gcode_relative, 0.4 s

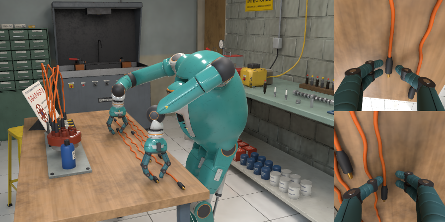R 444 -161 20, 6 -14 -99, 100 -1 6, 27, tips 0 -23 146, 12 21 147, -12 21 146. L 431 478 26, 6 12 -99, -100 1 -6, 26, tips 0 22 146, 12 -21 147, -12 -21 147. Base. Camera 813 1664 595, -33 -91 -25, -94 35 -1

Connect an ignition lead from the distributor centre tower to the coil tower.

T1 G91 G1 X1.4 Y-31.7 Z-0.9
T2 G91 G1 X0.4 Y-0.1 Z-6.2
